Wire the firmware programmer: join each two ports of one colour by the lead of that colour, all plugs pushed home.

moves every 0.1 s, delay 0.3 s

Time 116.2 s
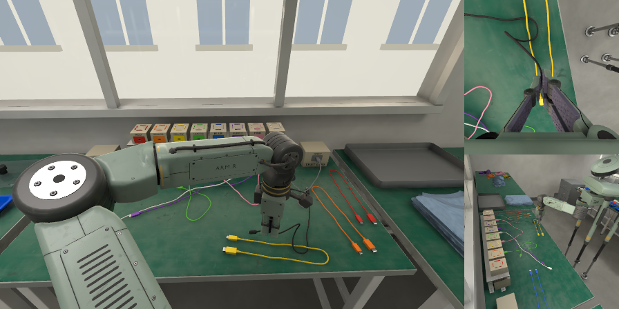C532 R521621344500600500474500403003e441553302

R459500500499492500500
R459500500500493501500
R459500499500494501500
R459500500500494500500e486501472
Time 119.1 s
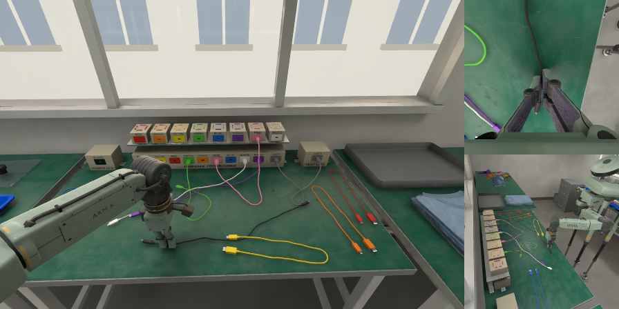C532 R454637348500600500499500400003e417566265

hold
hold
hold
hold
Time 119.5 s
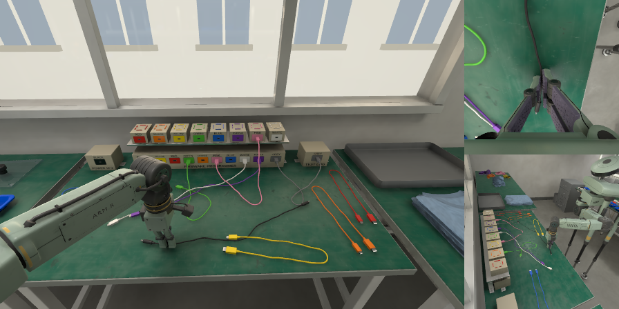C532 R454637348500600500499500400003e417566265

hold
hold
hold
hold
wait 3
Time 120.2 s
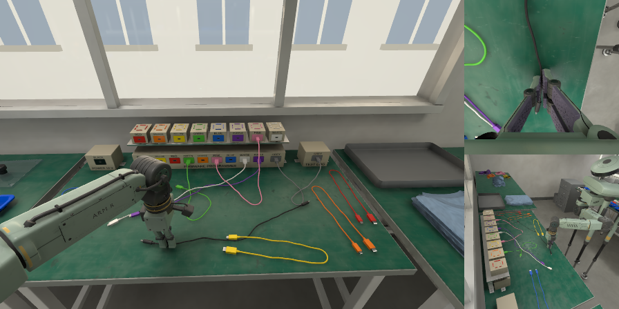C532 R454637348500600500499500400003e417566265

hold
hold
hold
hold
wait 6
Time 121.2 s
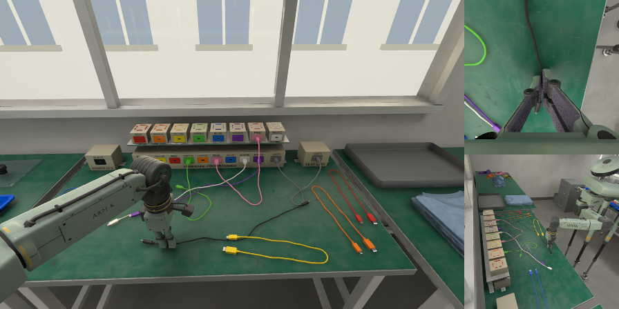C532 R454637348500600500499500400003e417566265

hold
hold
hold
hold
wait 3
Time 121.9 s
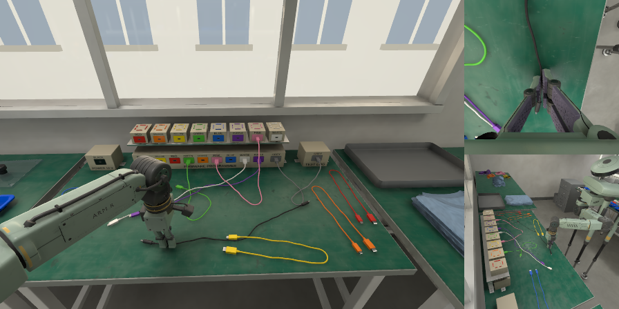C532 R454637348500600500499500400003e417566265

hold
hold
hold
hold
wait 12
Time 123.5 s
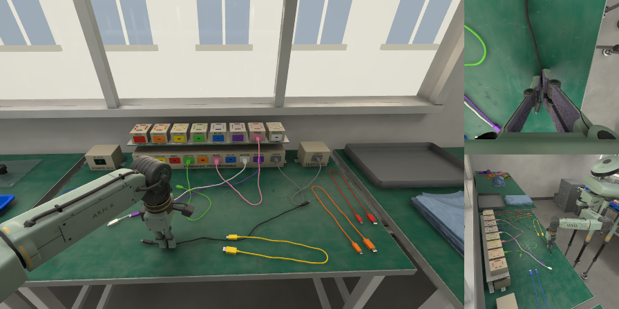C532 R454637348500600500499500400003e417566265

hold
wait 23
R500500500500500499519
hold
R500500500500500500500
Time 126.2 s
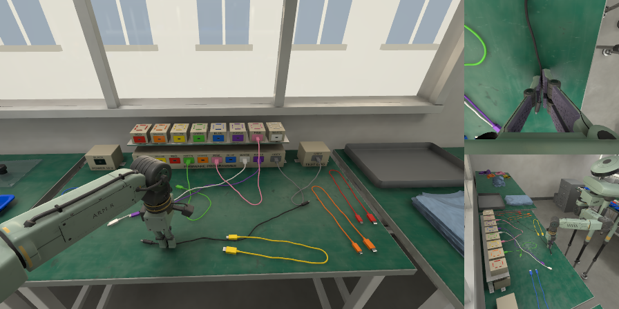C532 R454637348500600500499500400003e417566265

R500500500
hold
hold
hold
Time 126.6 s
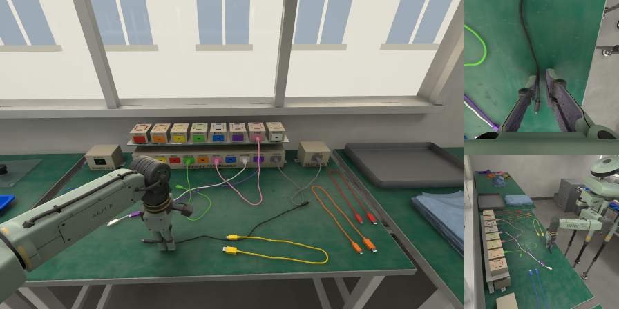C532 R454637348500600500499500400022e417566265

hold
R500492500500499500500
R498484501500497500518
R490475505500492501500
R479470511500488502500
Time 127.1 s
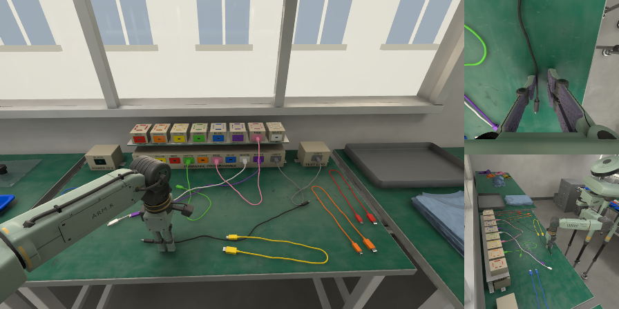C532 R454636348500600500499500400022e417566265

R467476518500483502500e505486507
R457486524500478502500e506489512
R452494526499476502500
R451498526499476503500
